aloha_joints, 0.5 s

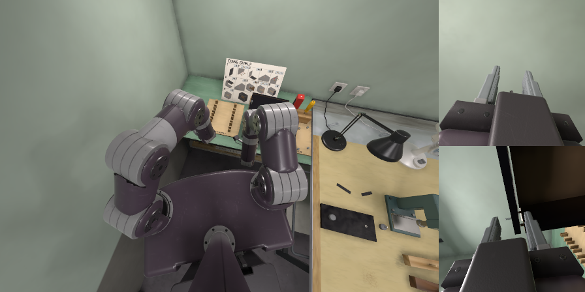R joints 3 63 71 63 26 -106 98, 443 -302 1085, 88 -47 1, 1 0 -100, 44. L joints -37 41 49 80 69 -87 -99, 526 98 1242, 85 52 0, 0 0 -100, 42. Torso joints 994. Base. Camera 3 -12 1847, 41 -7 -91, -18 -98 0
[-0.648, 0.709, 0.858, 1.404, 1.200, -1.512, -1.725, 0.45, 0.045, 1.101, 1.238, 1.108, 0.460, -1.852, 1.709, 0.47, 0.994, 0.000, 0.000, 0.000]

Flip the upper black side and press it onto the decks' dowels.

[-0.647, 0.720, 0.858, 1.395, 1.200, -1.514, -1.723, 0.45, 0.073, 1.054, 1.411, 0.846, 0.411, -1.731, 1.640, 0.47, 0.997, 0.000, 0.000, 0.000]
